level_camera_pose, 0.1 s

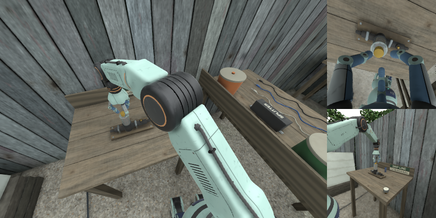R -222 499 420, 0 100 0, 99 0 14, 48, tips 0 -32 147, 28 15 147, -28 16 146. Base. Camera 699, 0 76 66, 100 0 0
R445625355500600500599500514048t500500500i500500500m500500500 B500500500

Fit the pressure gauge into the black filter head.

R458623353499600499591501542060t500492500i506505500m493504500
